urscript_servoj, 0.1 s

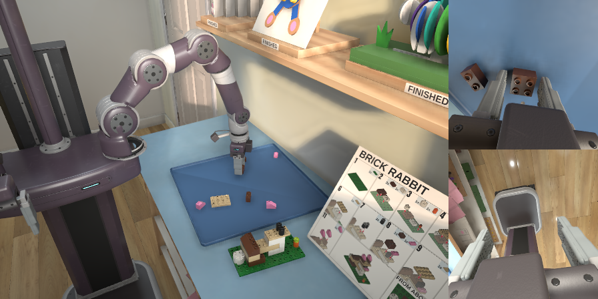R joints -18 0 13 120 0 47 18, 336 -97 260, 0 0 -100, 0 -100 0, 94. L joints 92 43 22 96 0 20 -40, 47 580 23, 0 0 -100, 79 -62 0, 46. Torso joints 676. Base. Camera 974 114 742, -78 34 -52, 43 90 -5
servoj([-0.3162, 0.0016, 0.2264, 2.1013, 0.0008, 0.8134, 0.3157]) # right
rq_move(0) # right
servoj([1.6029, 0.7546, 0.3754, 1.6716, -0.0080, 0.3410, -0.6916]) # left
rq_move(129) # left
set_torso([0.676])
set_base([0.000, 0.000, 0.0000])

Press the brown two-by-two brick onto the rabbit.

servoj([1.6022, 0.7558, 0.3748, 1.6693, -0.0084, 0.3441, -0.6849]) # left
rq_move(222) # left
set_base([0.000, 0.000, 0.0001])
